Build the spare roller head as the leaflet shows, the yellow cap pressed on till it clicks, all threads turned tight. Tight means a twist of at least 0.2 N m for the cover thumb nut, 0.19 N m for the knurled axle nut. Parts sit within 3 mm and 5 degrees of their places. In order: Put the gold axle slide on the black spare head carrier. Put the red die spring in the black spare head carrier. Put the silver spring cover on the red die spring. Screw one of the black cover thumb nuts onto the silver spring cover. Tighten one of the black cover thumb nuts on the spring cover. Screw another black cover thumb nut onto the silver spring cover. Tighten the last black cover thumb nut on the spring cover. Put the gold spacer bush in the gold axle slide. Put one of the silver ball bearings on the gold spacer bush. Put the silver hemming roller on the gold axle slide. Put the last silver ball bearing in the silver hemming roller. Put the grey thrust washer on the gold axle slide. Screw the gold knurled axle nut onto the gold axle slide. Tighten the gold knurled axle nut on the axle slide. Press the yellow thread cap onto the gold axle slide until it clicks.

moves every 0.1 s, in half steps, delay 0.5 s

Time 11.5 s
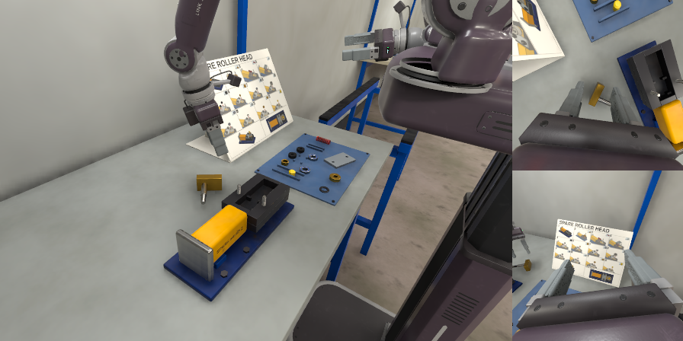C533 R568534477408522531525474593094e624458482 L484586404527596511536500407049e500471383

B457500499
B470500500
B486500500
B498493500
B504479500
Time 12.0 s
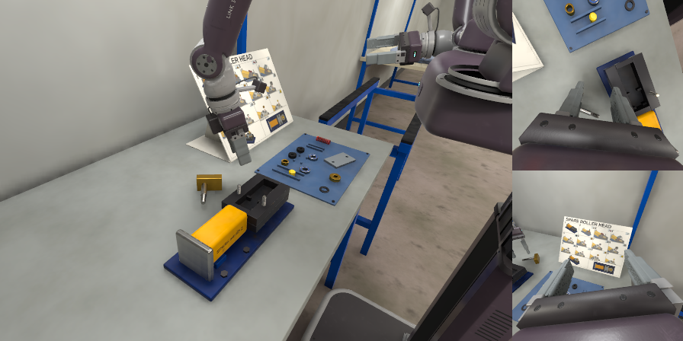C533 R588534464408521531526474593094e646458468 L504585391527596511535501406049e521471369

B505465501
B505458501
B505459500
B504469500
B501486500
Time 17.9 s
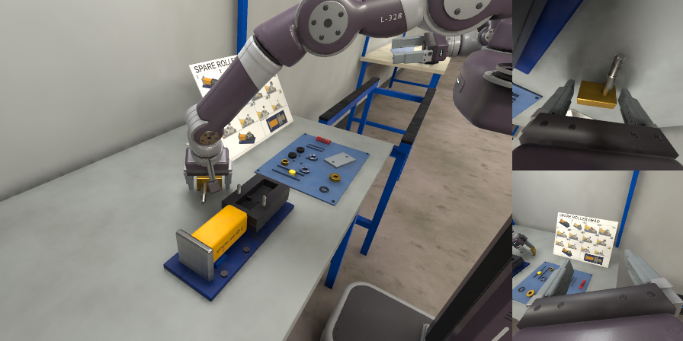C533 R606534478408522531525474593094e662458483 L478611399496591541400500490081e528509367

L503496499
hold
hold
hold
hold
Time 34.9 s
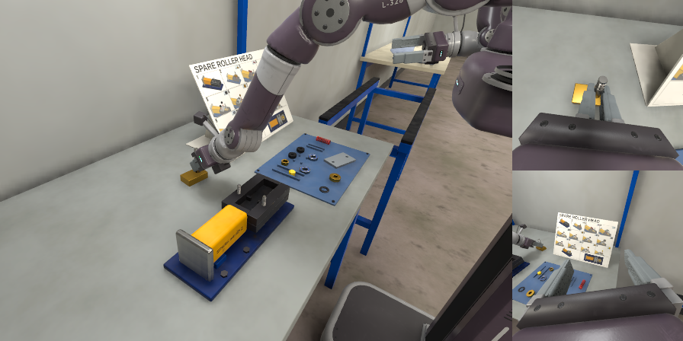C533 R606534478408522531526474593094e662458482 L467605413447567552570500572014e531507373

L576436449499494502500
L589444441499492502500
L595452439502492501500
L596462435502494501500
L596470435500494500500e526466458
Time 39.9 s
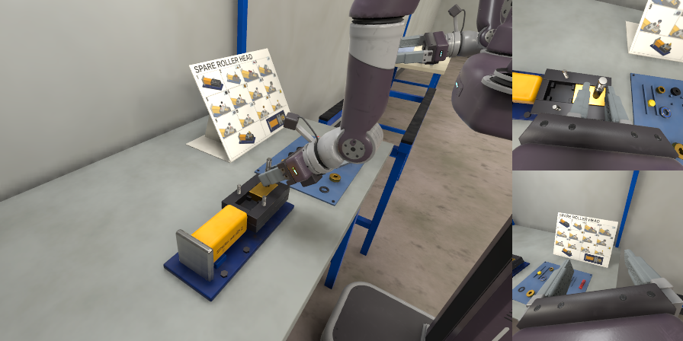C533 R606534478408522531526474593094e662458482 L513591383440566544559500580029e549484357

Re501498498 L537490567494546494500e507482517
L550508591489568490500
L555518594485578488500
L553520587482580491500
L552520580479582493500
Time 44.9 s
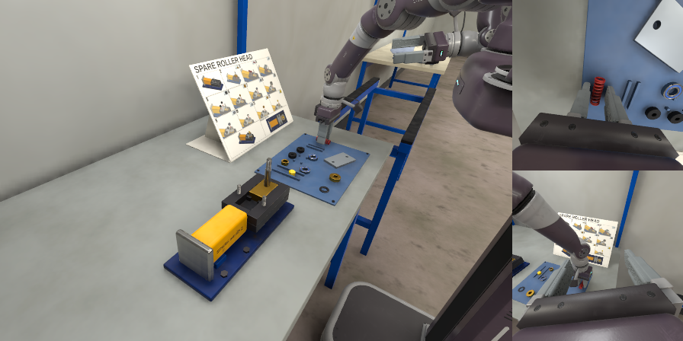C533 R606534478408522531526474593094e662458482 L567612474500600500441500419024e582505428

L501492498
L499484497
L493474485500496500500
L481466463500490500500
L467456439500482500500
L452448417498472499500
L444446403498464499500
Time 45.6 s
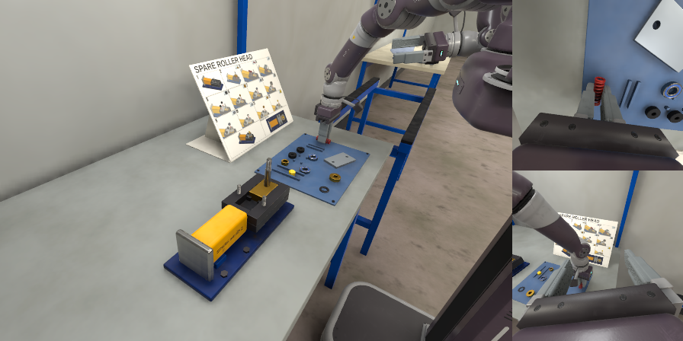C533 R606534478408522531526474593094e662458482 L567611474500600500441500419016e582504428

L441446398497458501500
L442448396497456501500
L442452396498454499500
L440454395498450499500
L438454395496450499500
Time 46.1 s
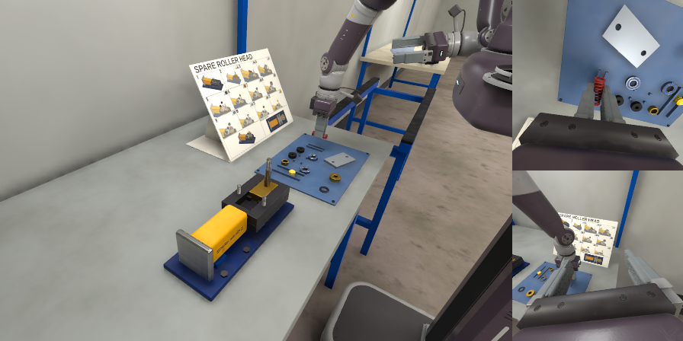C533 R606534478407522531525474593094e662458482 L558600460500600501456501410016e576488423

L439456393498450499500
L439458393497448501500
L439460393497448501500
L439464393498450499500
L437468392498450499500
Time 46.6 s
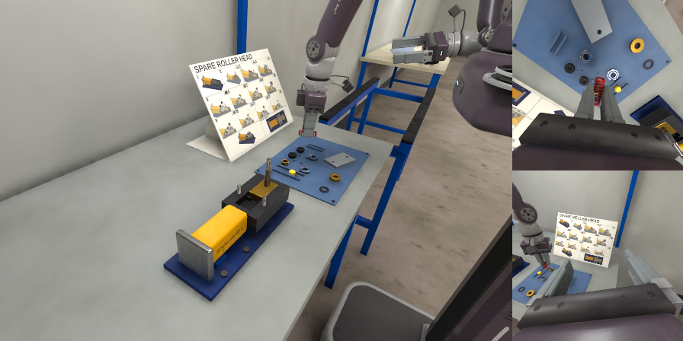C533 R606534478408522531525474593094e662458482 L542587432500600501499501400016e563469408

L437470392497452501500
L438476390497454501500
L436482388497458501500
L442496396497464501500
L451514412497470501500
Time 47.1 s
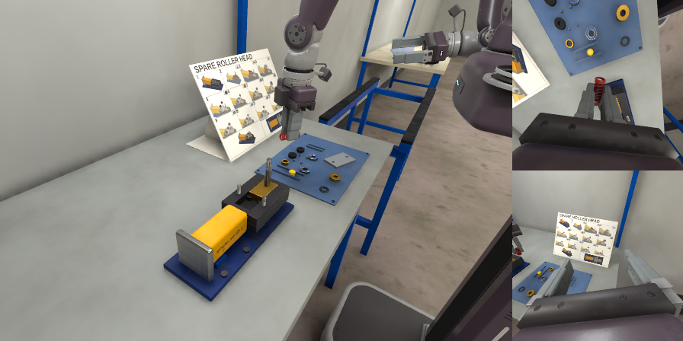C533 R606534478408522531525474593094e662458482 L525576403500600501546501411016e553458387

L464534436497478501500
L479554463497484501500
L491566484499490502500
L498572495
L501562498
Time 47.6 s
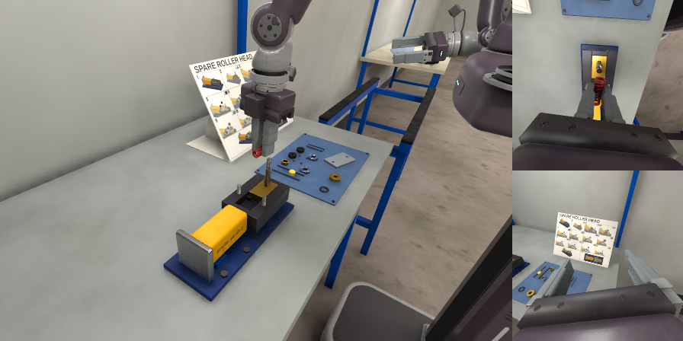C533 R606534478408522531525474593094e662458482 L508573375500600501576500436016e546456368

L503542499
L503524499
L503512499
hold
L502500501
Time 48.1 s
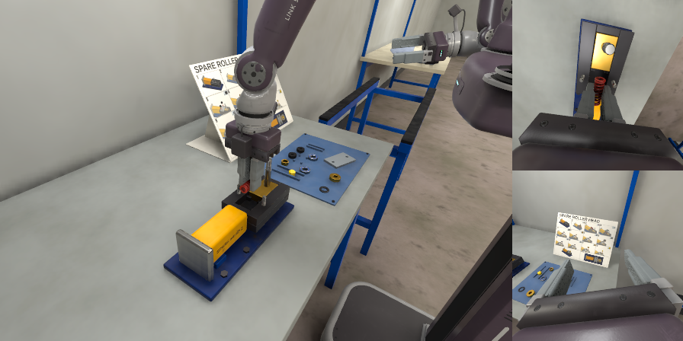C533 R606534478408522531525474593094e662458482 L503591368500600500583500444016e536472363

hold
hold
hold
hold
hold
L504498499
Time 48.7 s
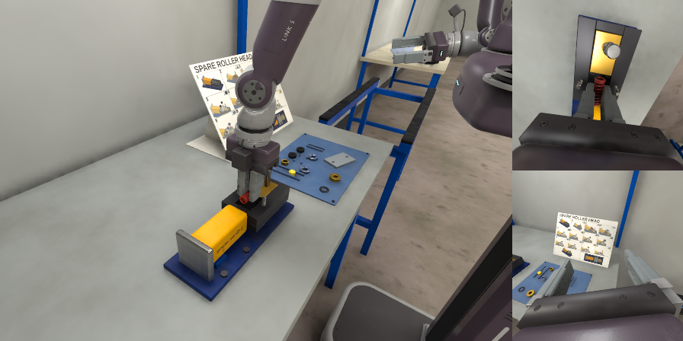C533 R606534478408522531526474593094e662458482 L503594368500600500583500444016e536475363

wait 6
L500500500
L499502497
L499504497
L501508498
L503508499
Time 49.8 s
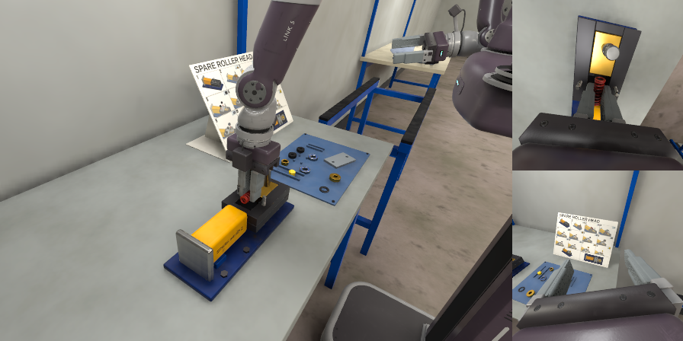C533 R606534478408522531526474593094e662458482 L504595368500600500583500444016e536475363

L503508499
L503510499
L502510501
L500508500
L501508498
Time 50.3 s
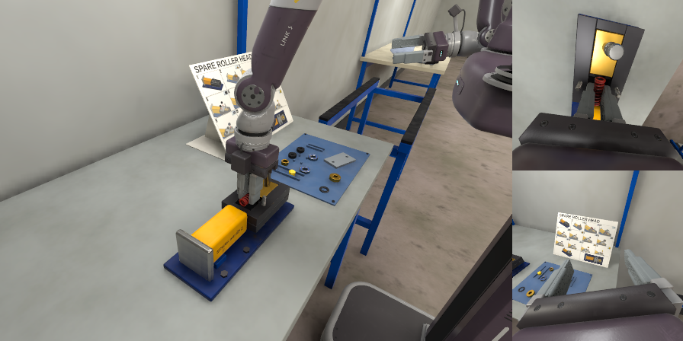C533 R606534478408522531525474593094e662458482 L503596368500600500583500444016e535477363

L503510499
L503510499
L503506499
L501502498
hold
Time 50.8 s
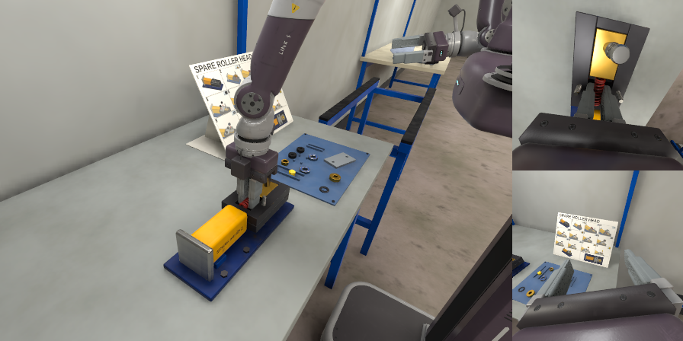C533 R606534478408522531525474593094e662458482 L503599368500600500583500444016e534479363

hold
L503500499500500500510
L503500499500500500503
hold
L500494500
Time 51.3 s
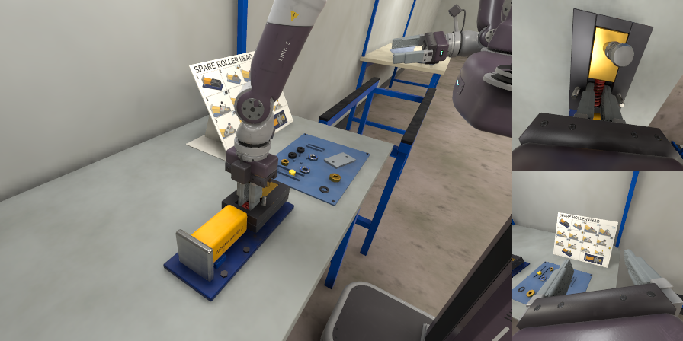C533 R606534478408522531526474593094e662458482 L503601368500600500583500444016e534481363

L502482501
L502462501
L501444498
L501448498
L503462499
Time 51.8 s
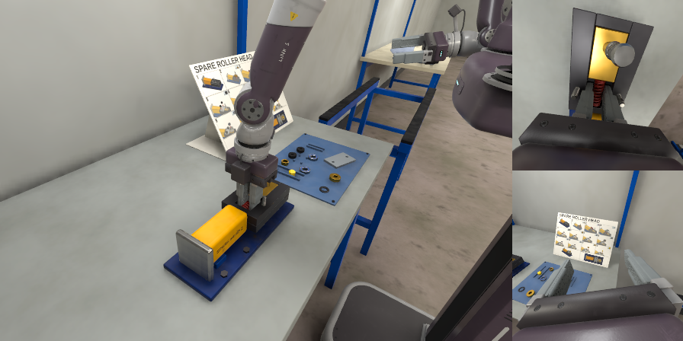C533 R606534478408522531525474593094e662458482 L503602368500600500583500444019e534482363

L502478501
hold
hold
L503490499500500500540
L506478502503500499540
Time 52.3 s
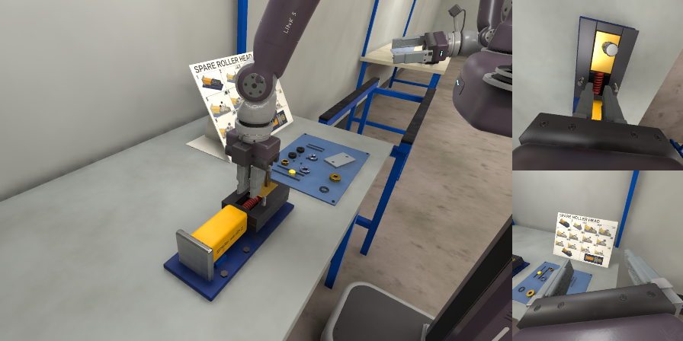C533 R606534478408522531526474593094e662458482 L503591368499600500583501444019e536473363

L513472511505502498525
L523470523505504498500
L549476547509506493500
L570482570513508488500
L582492585517512487500
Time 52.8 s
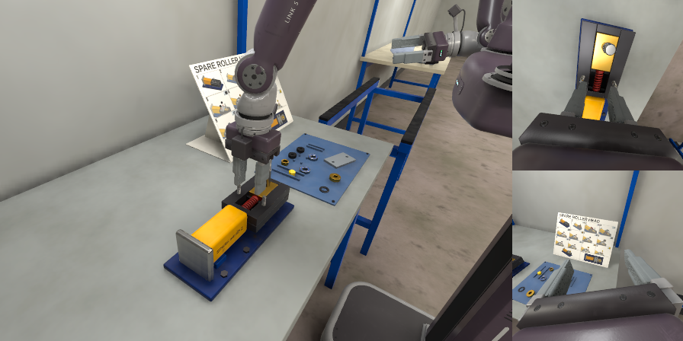C533 R606534478408522531525474593094e662458482 L503588368500600500583500444055e537470363

L590504592521514484500
L592514593524514481500
L592520593525514479500
L590522592525516479500
L590526592525516479500
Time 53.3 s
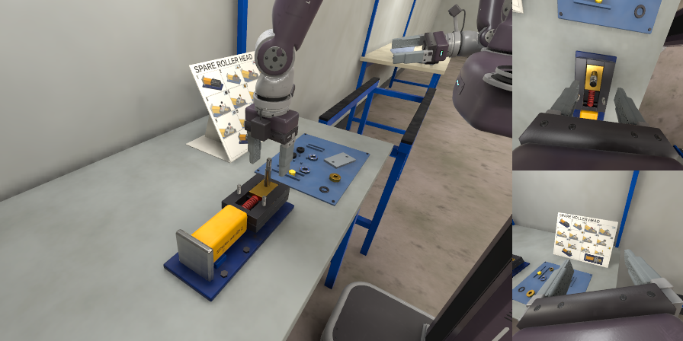C533 R606534478408522531526474593094e662458482 L516582381506599509579500439065e542463367

L590528592523514477500
L589530590522514476500
L587534589521514478500
L588536587520512480500
L586536586518512481500
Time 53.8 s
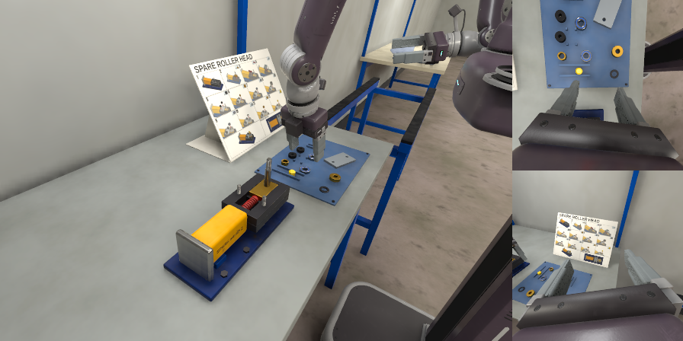C533 R606534478408522531526474593094e662458482 L541587407526593525570500429065e547467379

L581538581515510482500
L563532561513506488500
L541524538509504493500
L519516518
L505508504
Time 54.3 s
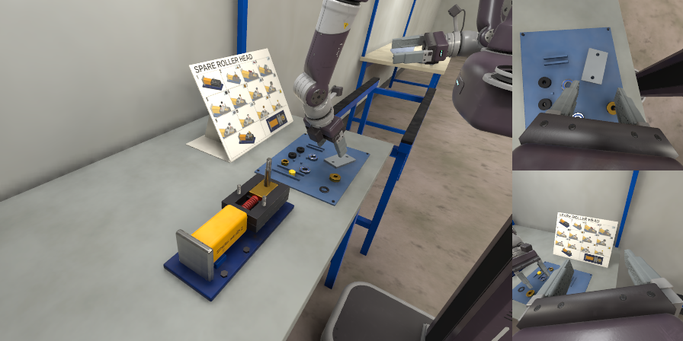C533 R606534478408522531526474593094e662458482 L565597432548580535560499420065e552483395

L501504498
L501504496
hold
hold
hold
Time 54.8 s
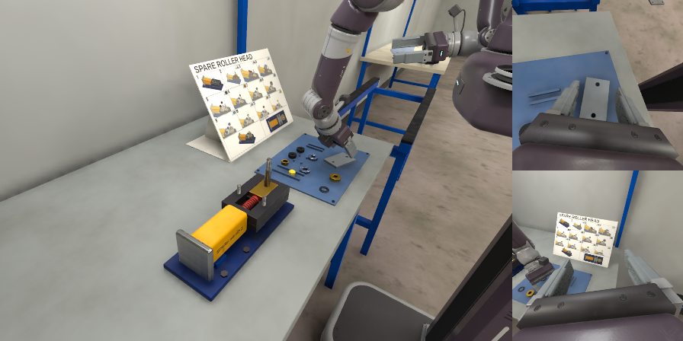C533 R606534478408522531526474593094e662458482 L577604444557573537555500417065e558496405

hold
hold
L499498497
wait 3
L501514496
L500526494
L499524496500498500500
L501518498
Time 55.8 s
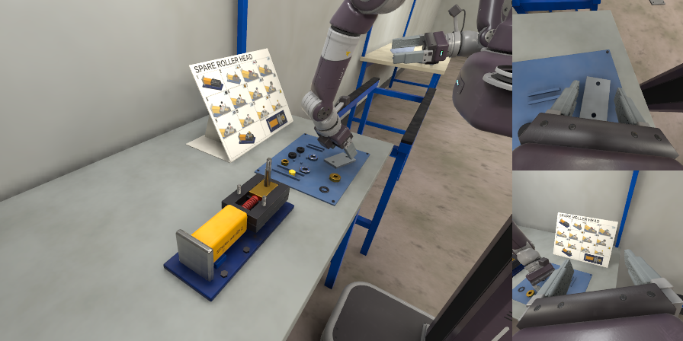C533 R606534478408522531526474593094e662458482 L577604444557573538556500417065e558497405

L501512498
L501506498
hold
hold
hold
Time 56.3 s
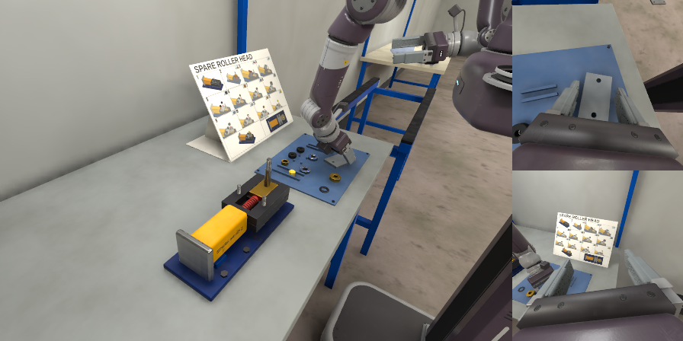C533 R606534478408522531526474593094e662458482 L577609443557573538556499417065e558501405

L501498498502500501478
hold
hold
hold
hold
hold
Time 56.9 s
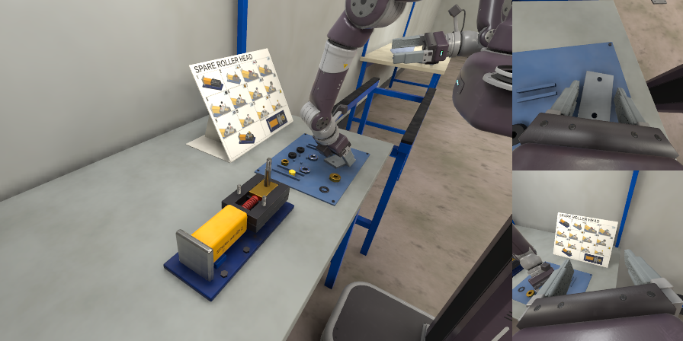C533 R606534478408522531526474593094e662458482 L577611443556573538556500417065e558503405

L499492496
L499478496500498500500
L496462492500492500500
L486450484500486500500
L471440468501476498500
L449432447501462498500
L437434434501454498500
L433444431501450498500
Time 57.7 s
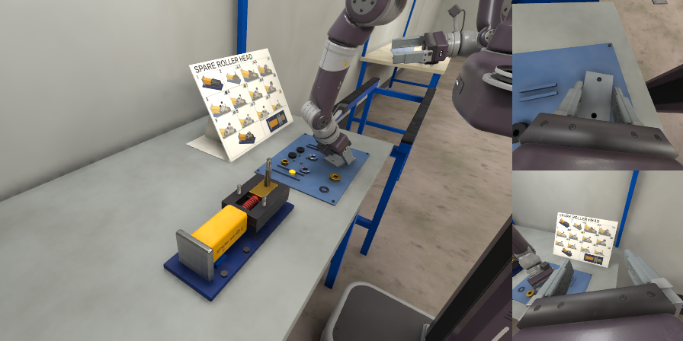C533 R606534478408522531526474593094e662458482 L577609443556573539557500418053e558501405

L435454432500450500500
L437462434498450499500
L438466437499448497500
L440468438500448500500
L440470438500450500500
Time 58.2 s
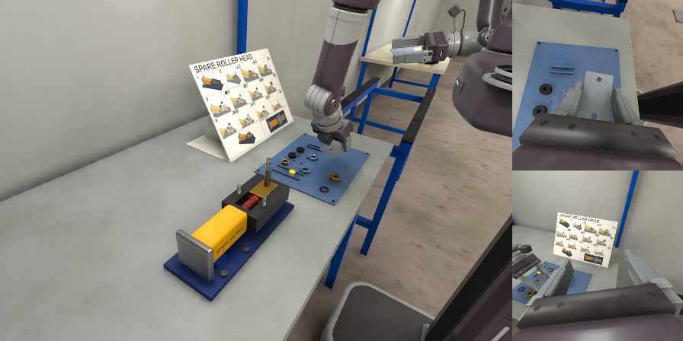C533 R606534478408522531525474593094e662458482 L566593433542573554579501438053e554483392

L439472440500448500500
L439474440500448500500
L438474437500448500500
L437478434500448500500
L433478433500448500500
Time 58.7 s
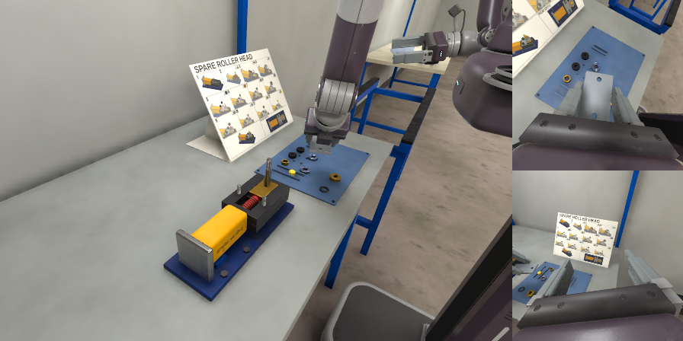C533 R606534478408522531525474593094e662458482 L548583415512573567599500483053e552472372

L431480432500448500500
L428484429499448502500
L422488423499448502500
L417494417500448500500
L427504427500456500500
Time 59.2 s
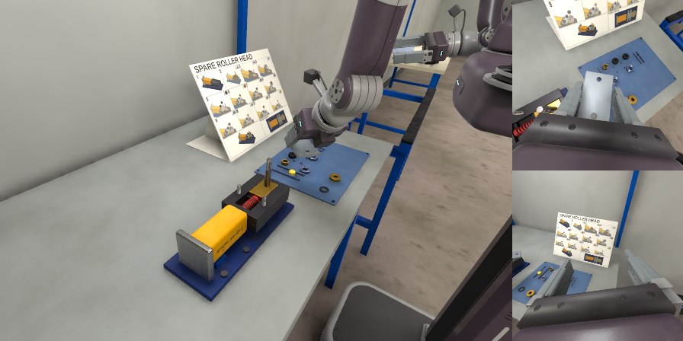C533 R606534478408522531525474593094e662458482 L531576398479573565595500532053e555466359

L449518447499470502500
L470532470499482502500
L488546487499490502500
L498548495
L503536499
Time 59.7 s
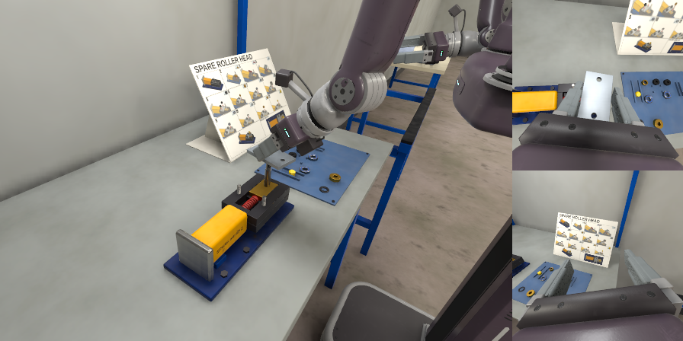C533 R606534478408522531525474593094e662458482 L510573378451573547569499573053e556464351

L503522499
L502508501
L502502501
hold
hold
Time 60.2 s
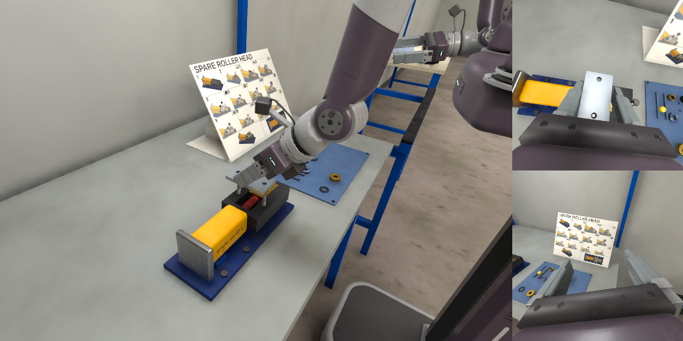C533 R606534478408522531525474593094e662458482 L502584371444573538556500583053e551474349

hold
L503496499
hold
L504496499
hold
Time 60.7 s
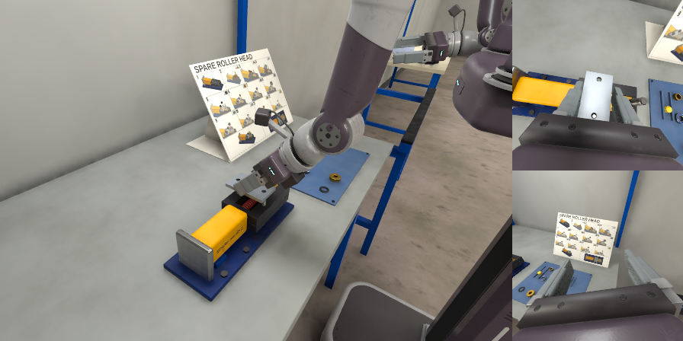C533 R606534478408522531526474593094e662458482 L502588371443573538556500583053e550478349

L502496501
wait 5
L503498499
L504500499
L504504499
L503506499
L503508499
L504508499
L504508499
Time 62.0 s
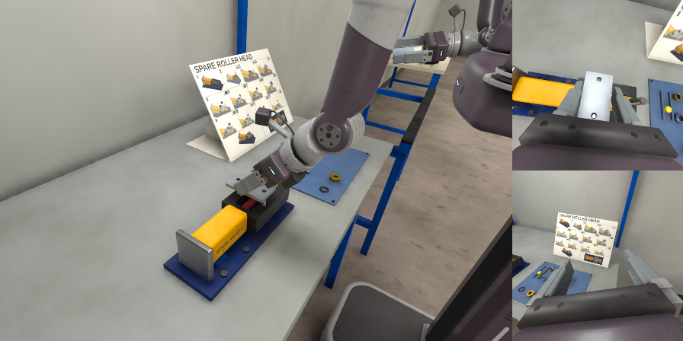C533 R606534478408522531526474593094e662458482 L502588371443573538556500583053e550478349

L503508499
L501508498
L503508499
L503506499
L503506499
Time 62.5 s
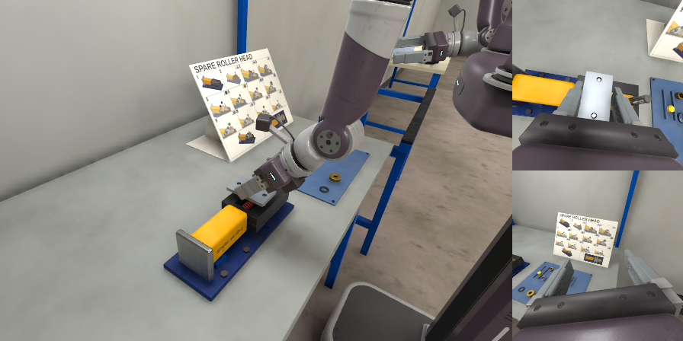C533 R606534478408522531525474593094e662458482 L503590371444573538556500583053e550480349

L503508499
L503508499
hold
hold
hold
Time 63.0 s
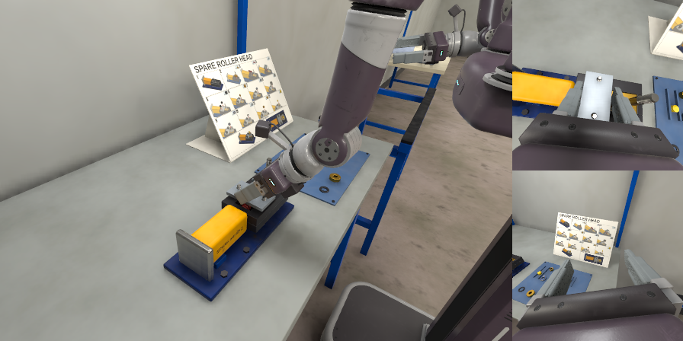C533 R606534478408522531525474593094e662458482 L502593371443573538556500583053e549483349

hold
L502498501500500500510
L502500501500500500509
hold
L503488499
L501470498
L500448500
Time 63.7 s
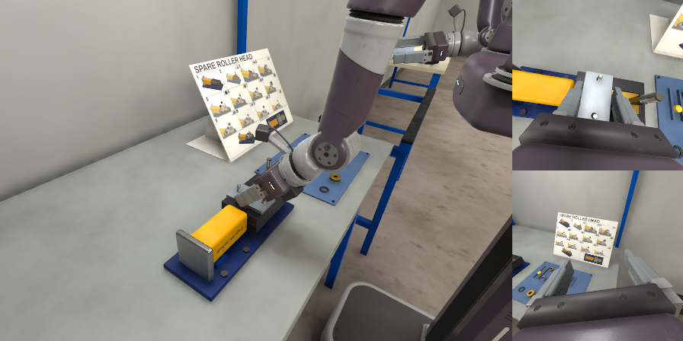C533 R606534478408522531526474593094e662458482 L503595371443573538556500583053e548485349

L502426501
L503422503501502498500
L506432506499506497500
L510452525498512495500
L520476550495520492500
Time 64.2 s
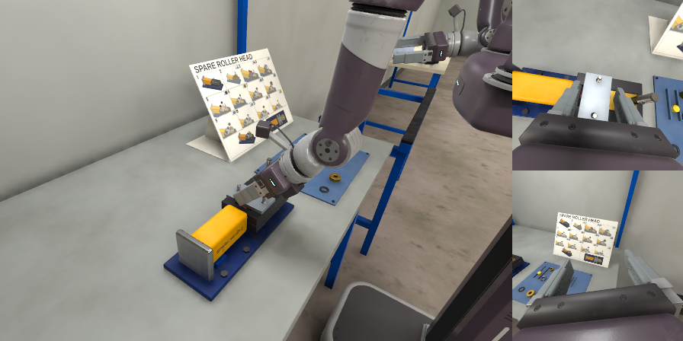C533 R606534478408522531526474593094e662458482 L502592371443573538556500583062e549482349

L530498568491530488500
L537510579488538487500
L539518580484542486500
L536522577484544486500
L534522572483544488500
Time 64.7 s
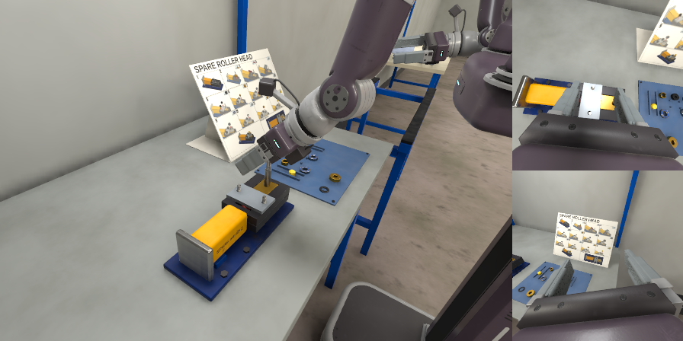C533 R606534478408522531526474593094e662458482 L504575373446575540560500580062e555465351

L533522567483544489500
L534524565482542491500
L532524565481542493500
L533524563479542494500
L531526562480542497500
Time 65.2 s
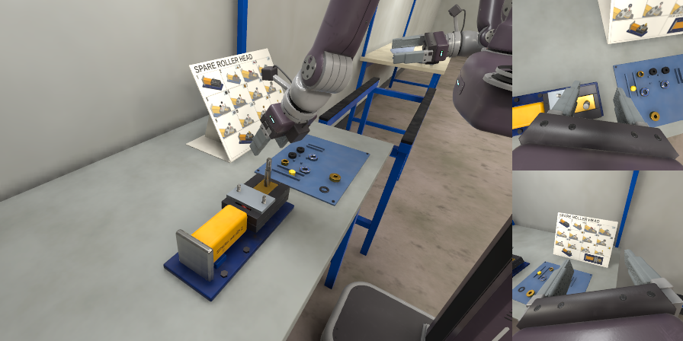C533 R606534478408522531526474593094e662458482 L514578396474586543586501551062e551463367

L531528562480542497500
L531528562479542499500
L532530565480542503500
L530532568481542506500
L532538571481542506500
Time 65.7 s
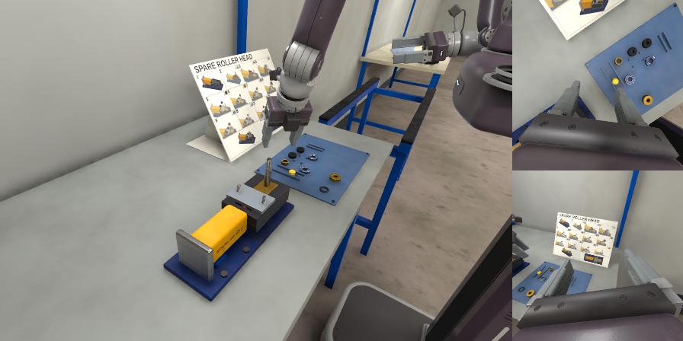C533 R606534478408522531526474593094e662458482 L523585414496595531599500513062e546466387

L535546574481540506500
L529544561485532507500
L517534536492520505500
L507520515499510504500
L503510503
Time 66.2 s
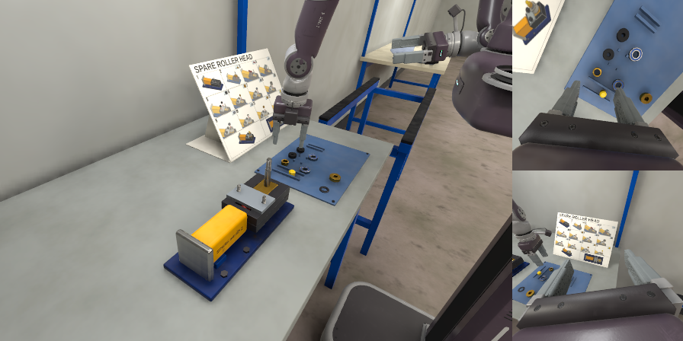C533 R606534478408522531526474593094e662458482 L530594430503599513597500476062e549473404

L501506496
L501504496500500500500
hold
hold
L499498497
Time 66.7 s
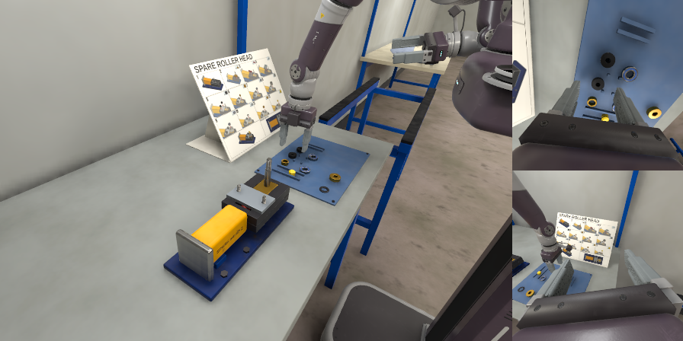C533 R606534478408522531526474593094e662458482 L537605444500600500587500452062e557487417

L499498497
hold
hold
hold
hold
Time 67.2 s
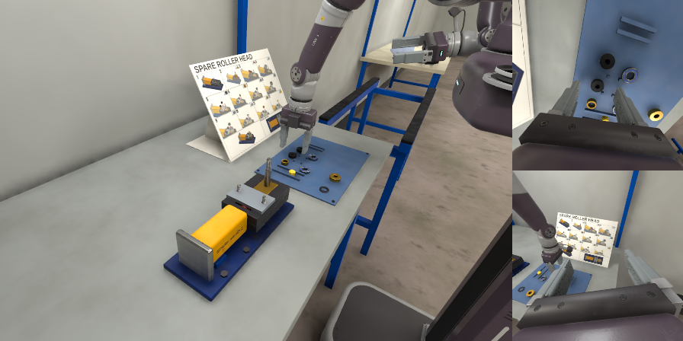C533 R606534478408522531526474593094e662458482 L537606444500600500587500452062e557488417

hold
L499500496
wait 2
L501500498500500500475
L501512498
L501524498
L501526496
L501520496
L501512498
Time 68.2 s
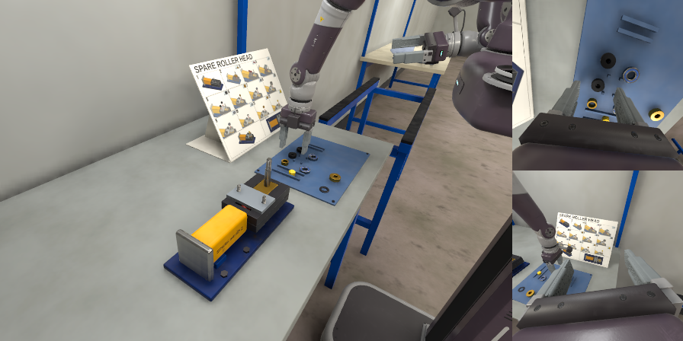C533 R606534478408522531526474593094e662458482 L537606444500600500588500452062e557488417

L501504498
L501500498
hold
hold
L501498498502500501478
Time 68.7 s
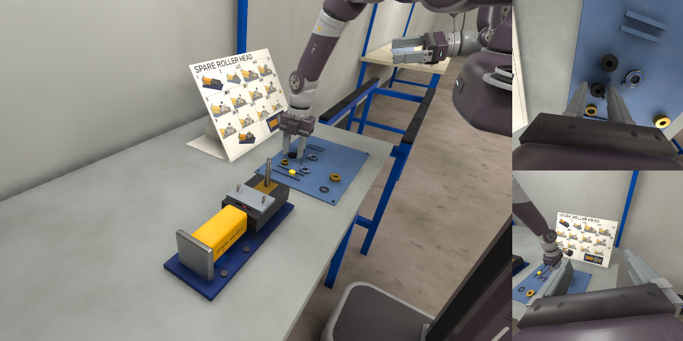C533 R606534478408522531526474593094e662458482 L537612444500600499587500452037e557493417

hold
hold
hold
hold
hold
